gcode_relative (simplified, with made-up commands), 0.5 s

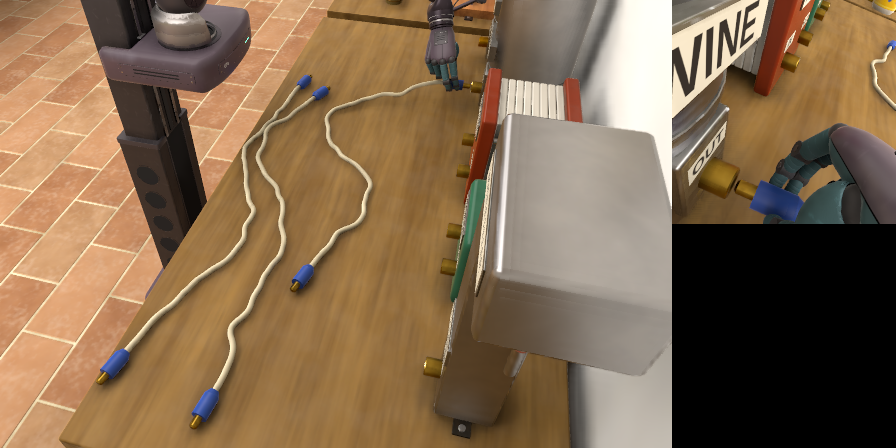R 649 250 62, 32 0 -95, -1 -100 0, 19, tips 14 31 124, 23 65 125, 6 65 125, -10 43 56, -22 42 51. Base. Camera 665 -1022 803, -18 68 -71, 97 25 0

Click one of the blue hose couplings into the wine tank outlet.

G91 G1 X12.2 Y1.0 Z-0.1 A-0.1 B0.1 C-2.2 S3.8
